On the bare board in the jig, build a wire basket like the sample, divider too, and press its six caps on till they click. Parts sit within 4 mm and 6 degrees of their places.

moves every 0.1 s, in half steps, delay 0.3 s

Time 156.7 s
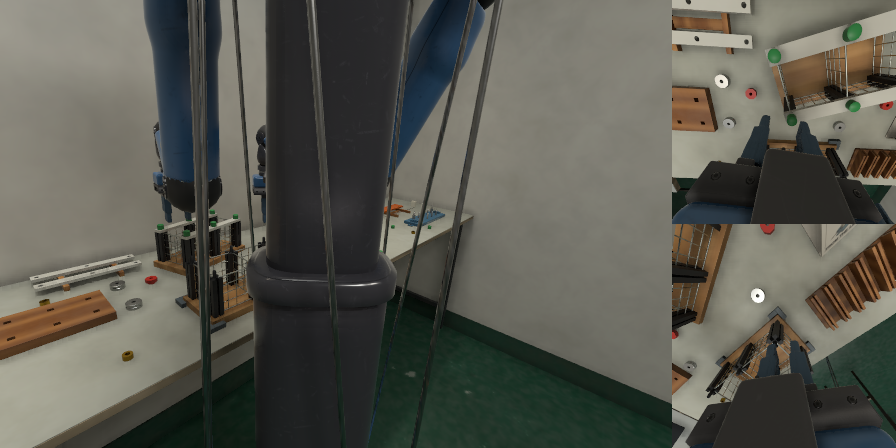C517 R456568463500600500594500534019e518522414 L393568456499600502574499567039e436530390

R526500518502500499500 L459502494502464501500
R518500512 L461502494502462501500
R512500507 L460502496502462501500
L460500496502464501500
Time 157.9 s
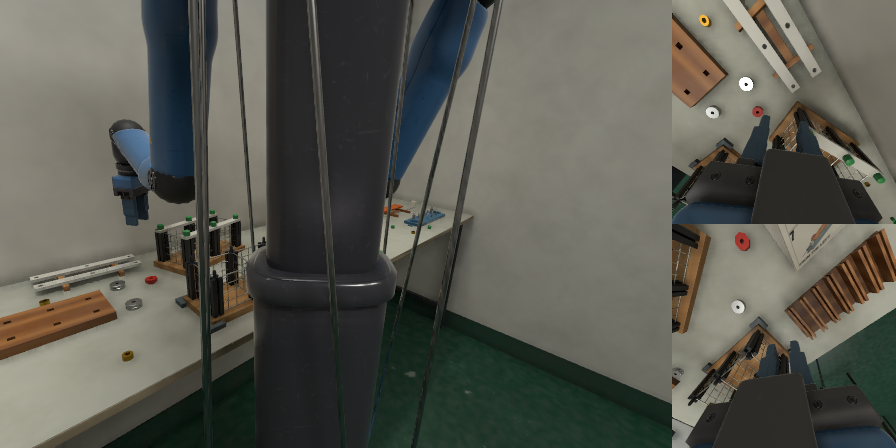C517 R468567471500600500594500534019e524523415 L366571453495600504497496600039e425528397

L461534494504462501500
L460536496504462501500
L460536496504464499500
L462534496504464499500
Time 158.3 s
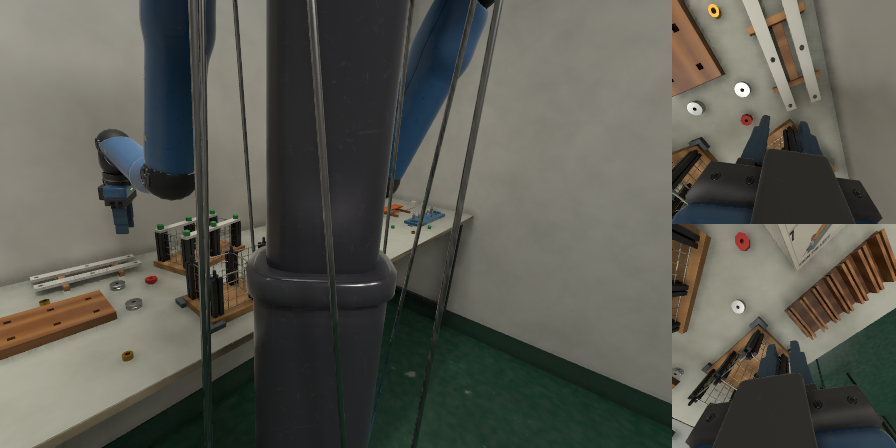C517 R468567471500600500594500534019e524523415 L356578452495600505465494594039e421527398

L461534494502464501500
L461534494502464501500
L464530495504466501500
L472522497504476501500
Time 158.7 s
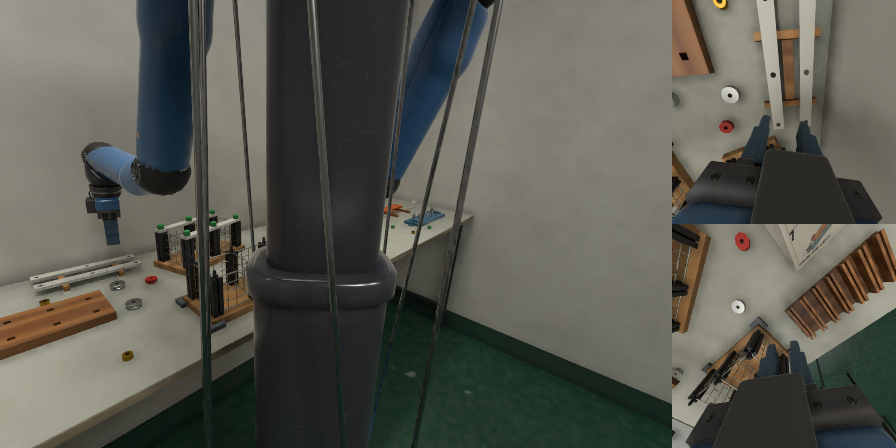C517 R468567471500600500594500534019e524523415 L347586451494600506440492580039e416525400

L483514498502486499500
L494506500500492500500
hold
hold
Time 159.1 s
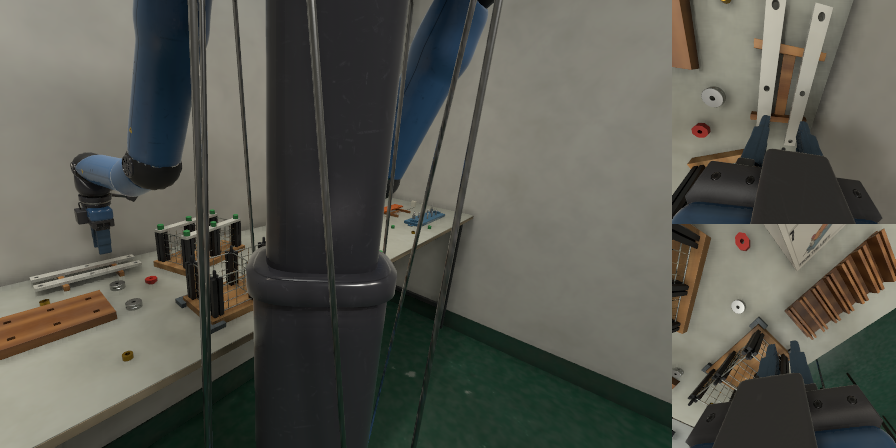C517 R468567471500600500594500534019e524523415 L341592450492599507425490566039e411523402

hold
hold
L495500503
L488500509500502500500
L479502516
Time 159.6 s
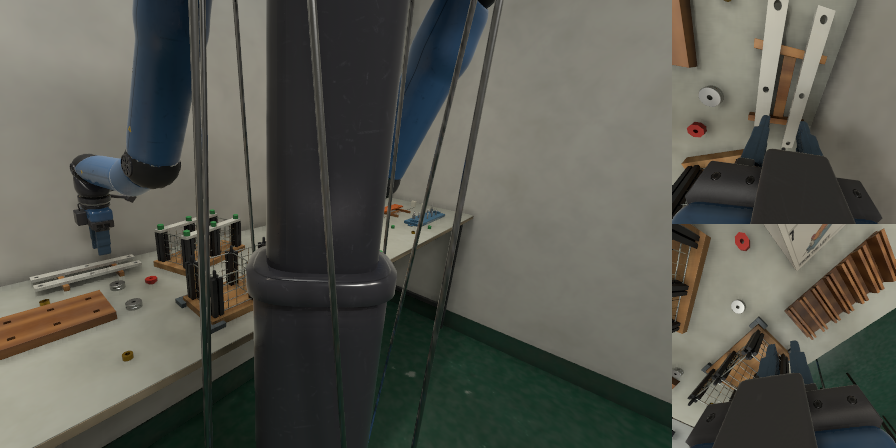C517 R468567471500600500594500534019e524523415 L340593450492599506423490563039e410523403

L477508521500502500500
L482522517
L488534509501502502500
L495542503
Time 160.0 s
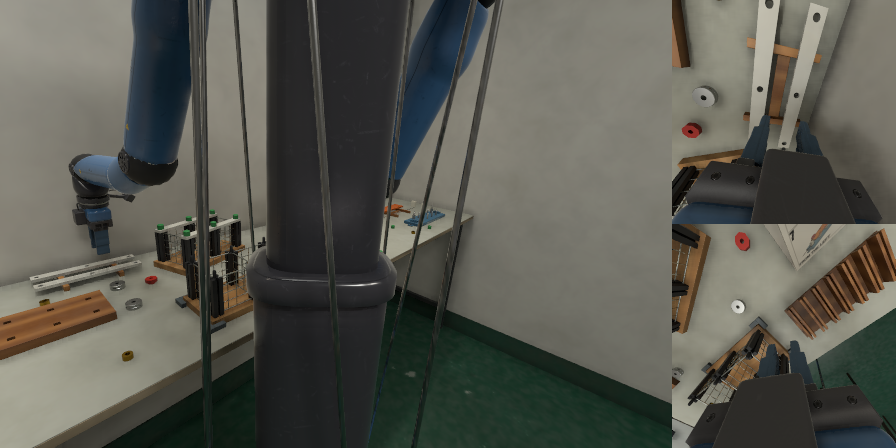C517 R468567471500600500594500534019e524523415 L337593452492599506423490564039e407521405

L500544500
L502534499
L500522500500500500460
L500512500
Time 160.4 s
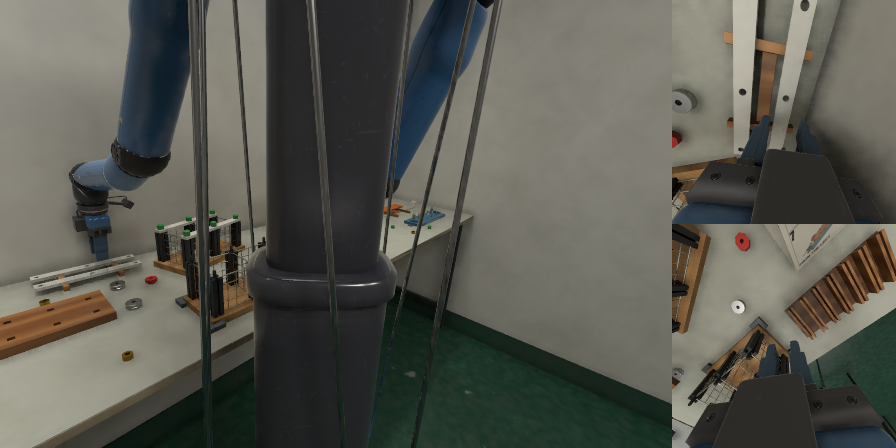C517 R468567471500600500594500534019e524523415 L334600455492599506424490564039e402518408

hold
hold
hold
hold
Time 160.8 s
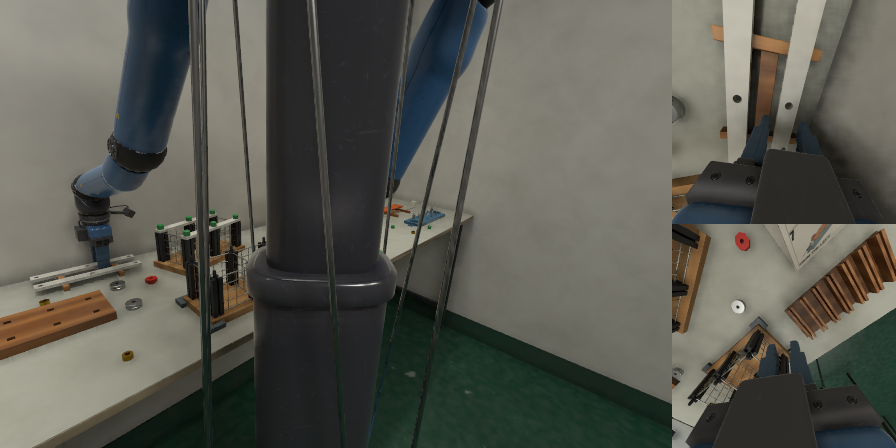C517 R468567471500600500594500534019e524523415 L334606455492599506424490564039e400516410

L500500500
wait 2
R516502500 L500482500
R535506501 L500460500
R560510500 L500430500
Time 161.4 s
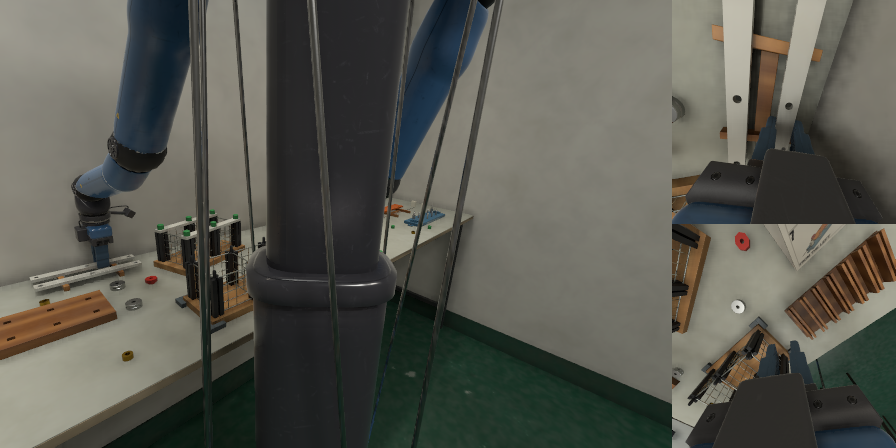C517 R468567471500600500594500534019e524523415 L334606455492599506424489564024e400516410

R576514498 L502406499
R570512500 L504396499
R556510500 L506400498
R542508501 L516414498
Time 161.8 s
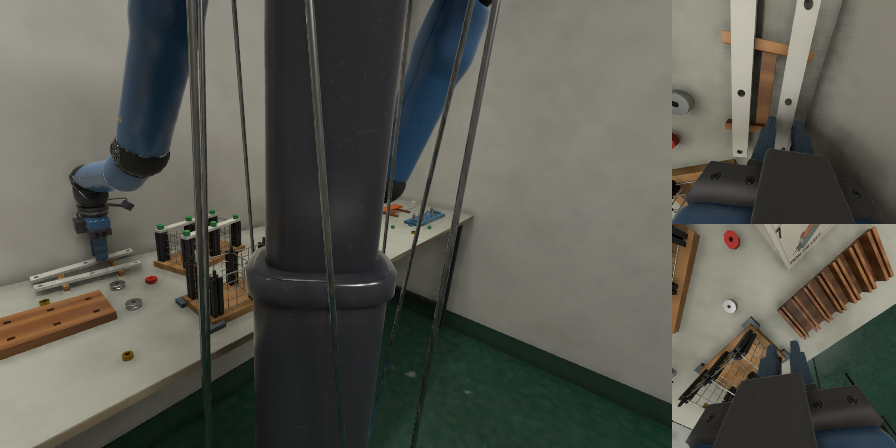C517 R475569471500600500594500534019e528525413 L334598455492599507424489564024e403518408

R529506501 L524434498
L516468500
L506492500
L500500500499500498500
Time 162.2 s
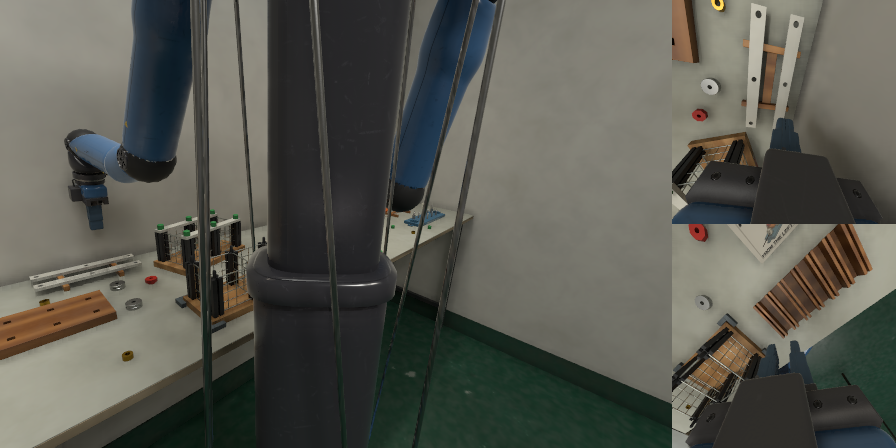C517 R487571471499600500594500534019e535528408 L335578455491599507424489564000e407521405

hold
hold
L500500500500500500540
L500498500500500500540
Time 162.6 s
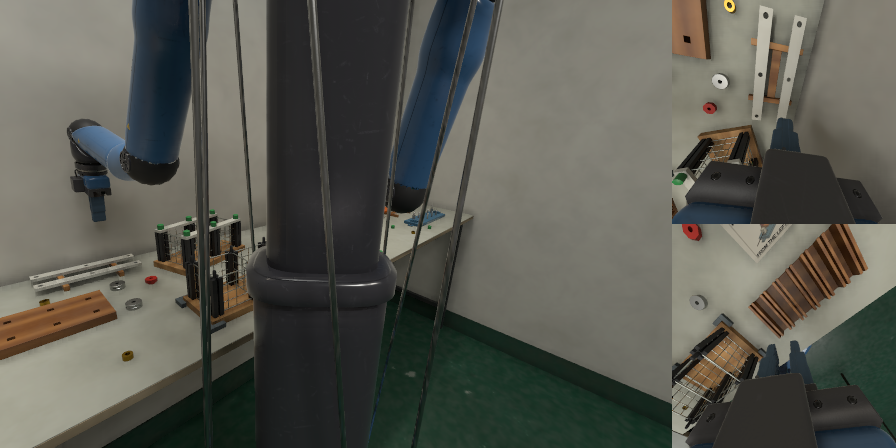C517 R490572471500600500594500534019e536528407 L338572455492599507424489565000e408521405

L500498500500500500540
L500500500500500500540
L500500500500500500537
hold
hold
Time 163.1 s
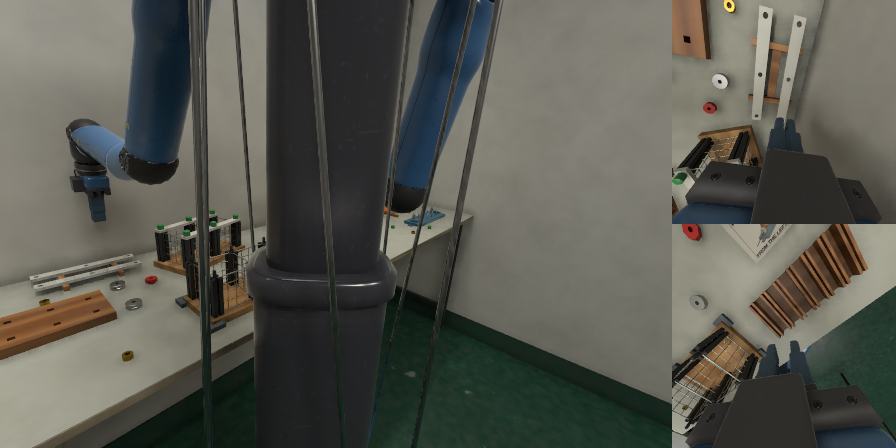C517 R490572471500600500594500534019e536528407 L338572455492599507424490565003e408521405

hold
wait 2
L498516501500500500492
L494534500
L488552501
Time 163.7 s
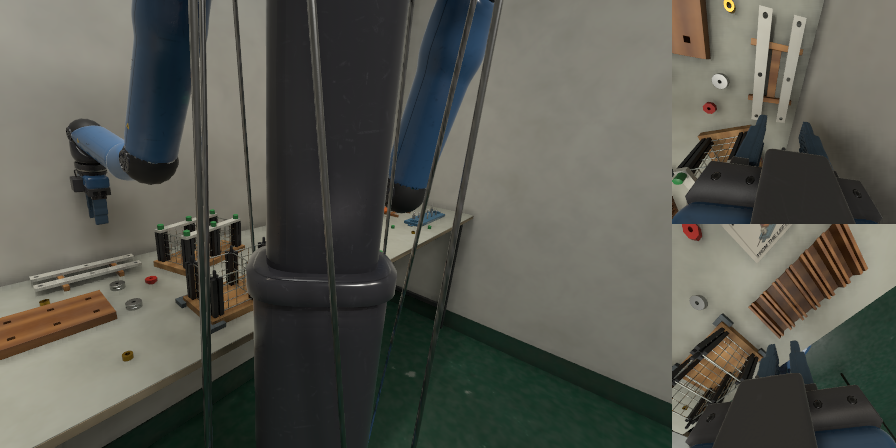C517 R490572471500600500594500534019e536528407 L338572455492599507424490565047e408521405

L486564504
L488560503
L490546503
L492534502501498502500
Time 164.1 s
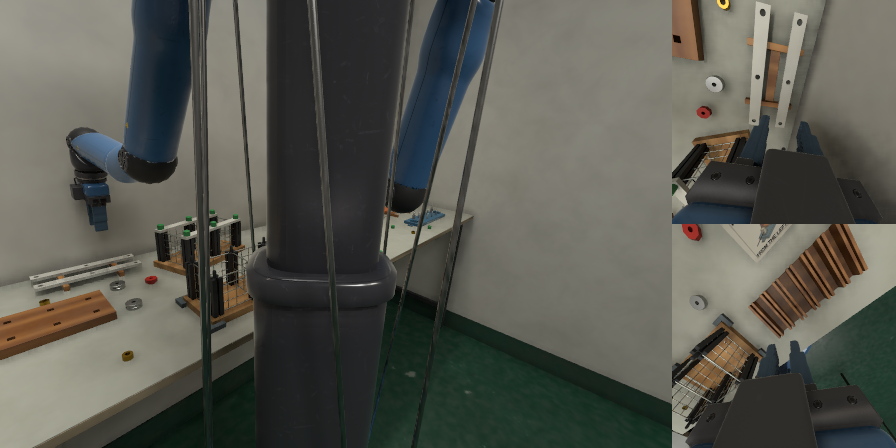C517 R490572471500600500594500534019e536528407 L337577455492599506424490565041e407520406

L494526502
L496516501
L498510501
hold
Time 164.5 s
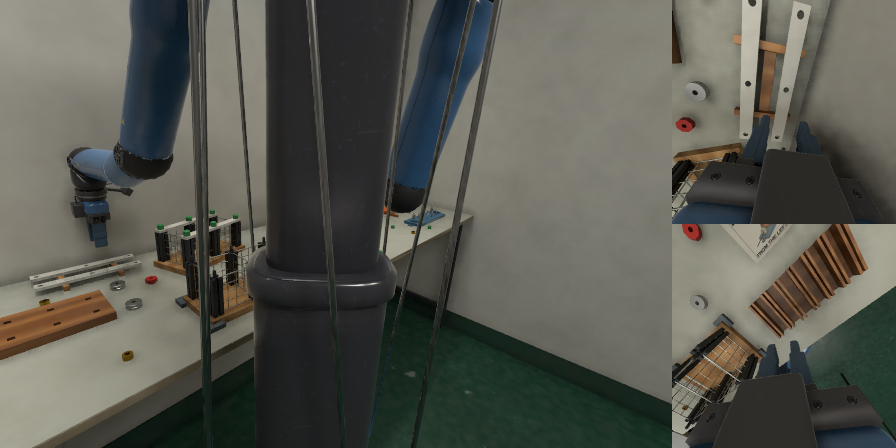C517 R490572471500600500594500534019e536528407 L334590456492599506424490564039e404519407

hold
hold
hold
hold
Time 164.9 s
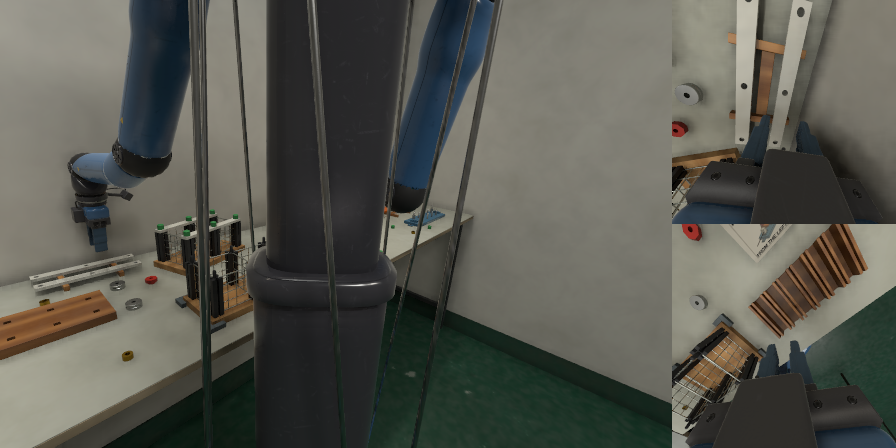C517 R490572471500600500594500534019e536528407 L334593456492599506424489564039e403518408

L499506498
L499516498
L500530500
L500538500
L500540500
L500538500502500499500
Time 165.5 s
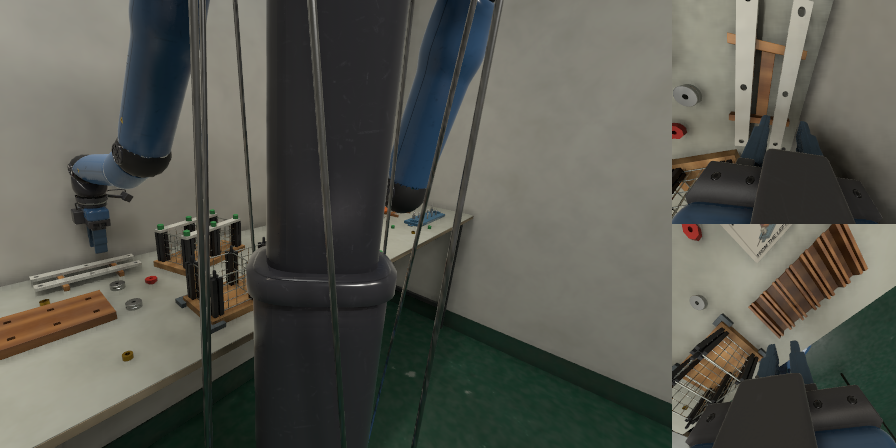C517 R490572471500600500594500534019e536528407 L334594456492599506424489564039e403518408

L500528500
L499516498500500500461
L499508498
L500504500
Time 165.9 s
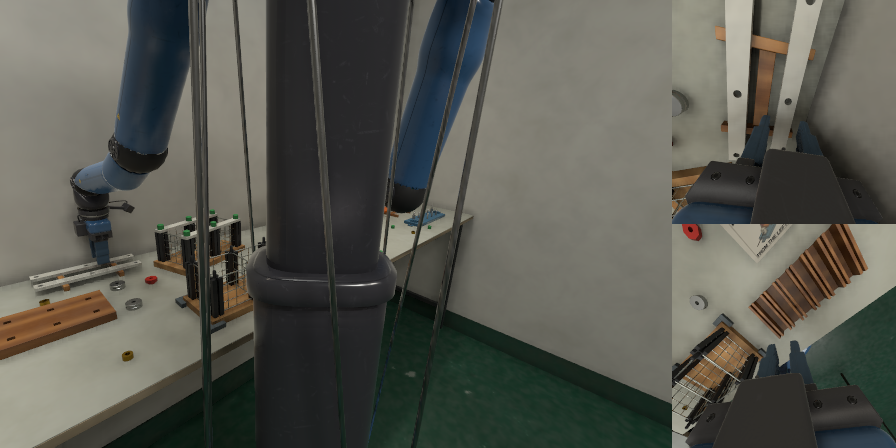C517 R490572471500600500594500534019e536528407 L334604456492599507424490564039e400516410

hold
hold
hold
hold
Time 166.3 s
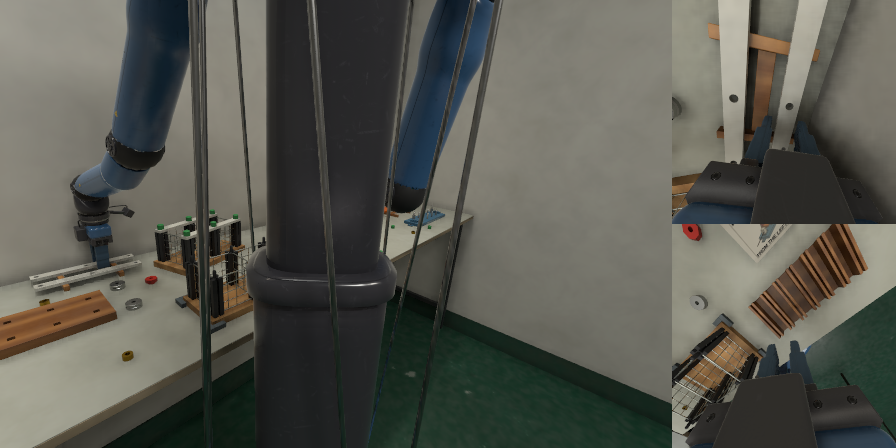C517 R490572471500600500594500534019e536528407 L333606455492599507424490564027e398515411

hold
L500480500
L502454499
L502424499
L500400500
L502392499
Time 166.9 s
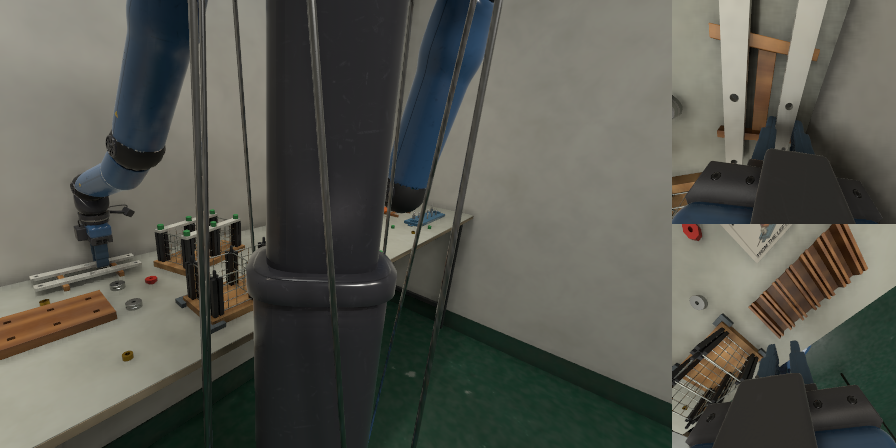C517 R490572471500600500594500534019e536528407 L333605456492599507424490564024e399515410

L508396498
L523410494
L543430491
L565454487497500497500
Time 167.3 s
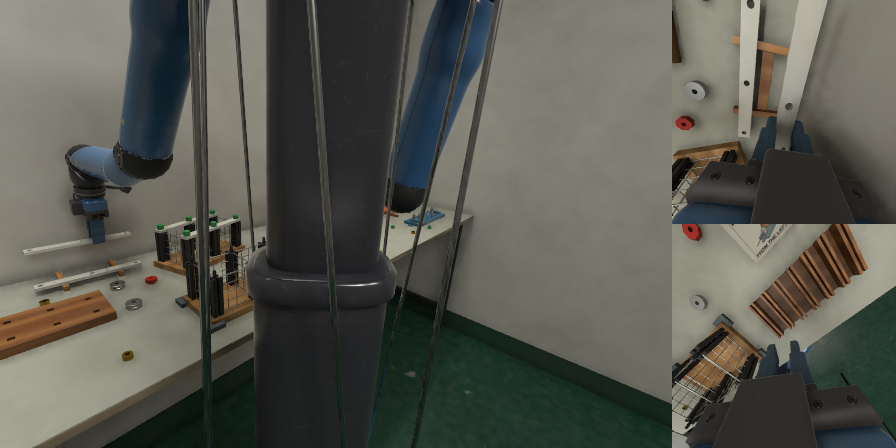C517 R490572471500600500594500534019e536528407 L334585456492599507424489564024e405519407

L585474484
L600488479
L610496477497500497500
L612500476
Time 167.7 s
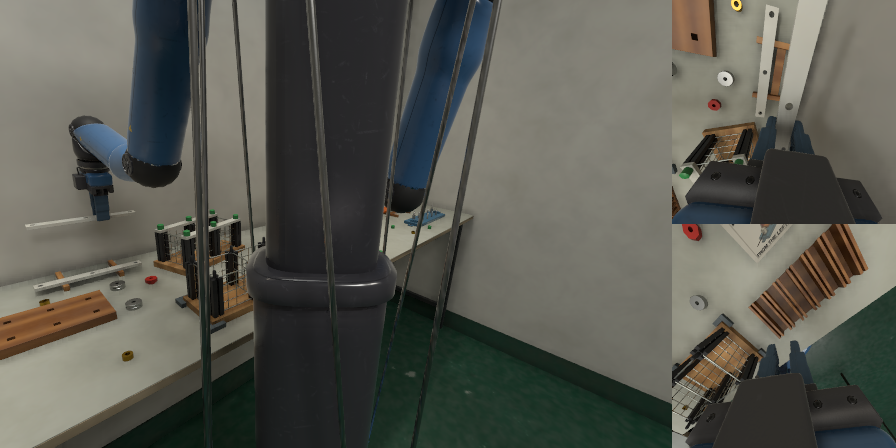C517 R490572471500600500594500534019e536528407 L343569454492600506424490564024e411523403

L612502478499500496500
L610502479499500496500
L610502477497500497500
L612500476497500497500
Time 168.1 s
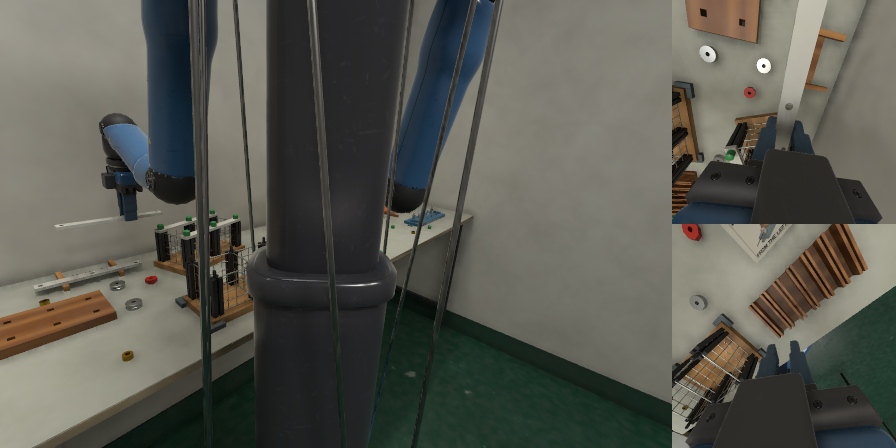C517 R490572471500600500594500534019e536528407 L366567449494600505423492564024e427528394

L612500476
L612502476499500496500
L612502476
L610500479497500497500
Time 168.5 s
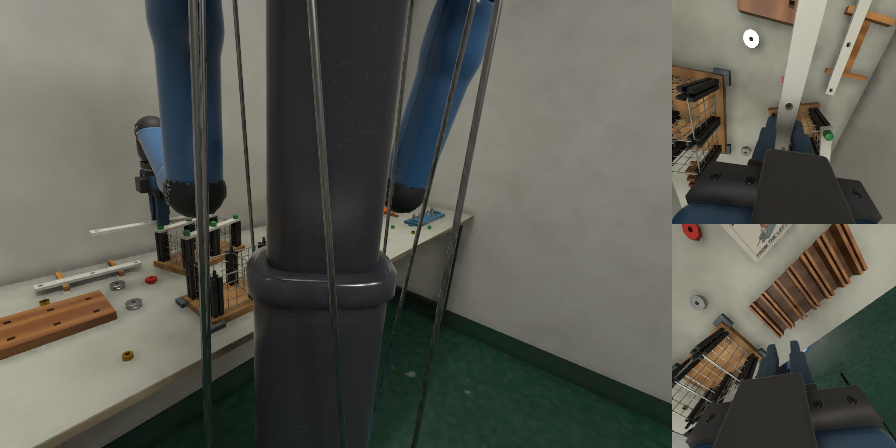C517 R490572471500600500594500534019e536528407 L387568445495600504423494564024e441530382

L610500479497500497500
L612502476499500496500
L612502476499500496500
L610502477499500496500
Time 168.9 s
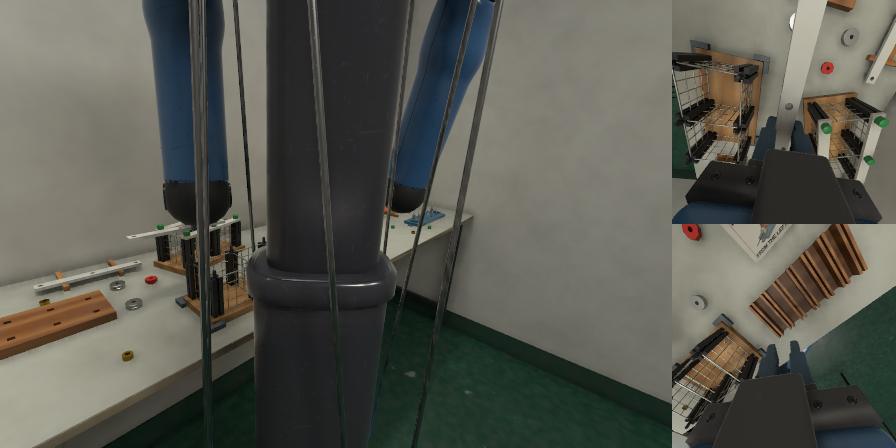C517 R490572471500600500594500534019e536528407 L411567439496600503423495564024e447528367

L608502477498500494500
L596504481
L583508484497500497500
L565514489
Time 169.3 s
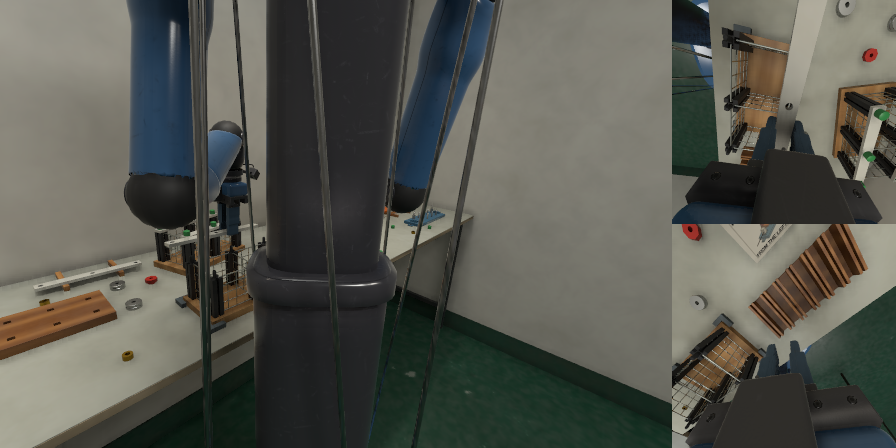C517 R490572471500600500594500534019e536528407 L438567434498600502423497564024e441526355

L547518491
L528520495499500498500
L514522498
L506516498
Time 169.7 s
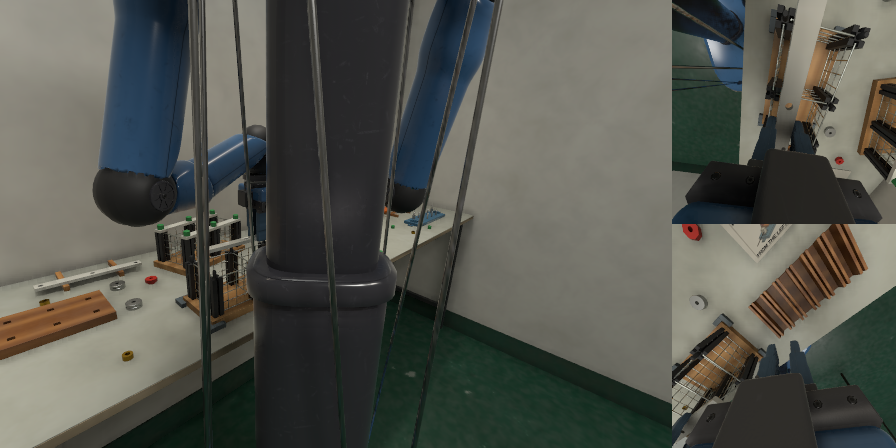C517 R490572471500600500594500534019e536528407 L456569430499600500423499564024e431526356

L502510499
hold
hold
L500500500
